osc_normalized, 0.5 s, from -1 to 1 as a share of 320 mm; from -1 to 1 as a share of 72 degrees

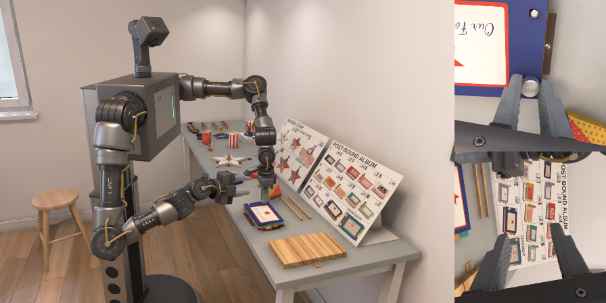R 462 -88 196, 72 68 -16, 5 18 98, 43. L 519 108 44, 0 0 -100, -29 96 0, 19. Base. Camera 586 -1193 731, -16 93 -34, 98 18 1

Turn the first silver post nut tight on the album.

[0.000, 0.000, 0.000, 0.000, 0.000, 0.000, 0.21, 0.000, 0.000, 0.000, 0.000, 0.000, 0.004, 0.38, 0.000, 0.000, 0.000]
